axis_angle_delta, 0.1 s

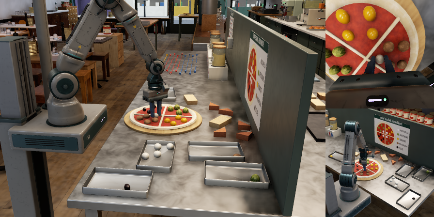R 409 186 40, 1 0 -100, -72 -70 -1, 26. Base. Camera 607 -1195 564, -11 94 -34, 99 12 0

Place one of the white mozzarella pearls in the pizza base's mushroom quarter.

position: 0.0 0.0 -0.1; rotation: 0.09 0.93 0.37 0.1; gripper: 3.6
base: 0.0 0.0 0.0
